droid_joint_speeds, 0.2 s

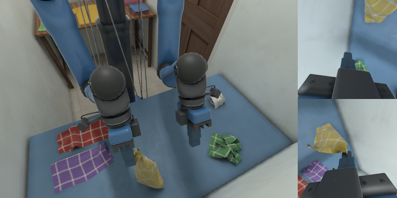R joints -17 21 120 -9 -109 -73, 578 -98 1022, 55 1 -84, 83 -10 54, 2. L joints -17 22 117 -10 -109 -79, 587 100 1019, 53 1 -85, -85 1 -53, 0. Torso joints 646. Base. Camera 694 -95 1444, -57 22 -79, 33 94 2

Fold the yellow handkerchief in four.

[0.00, 0.00, 0.01, 0.00, -0.01, 0.00, 1.00, 0.00, 0.00, 0.01, 0.00, -0.01, 0.00, 0.96, 0.087, 0.000, 0.000, 0.00]
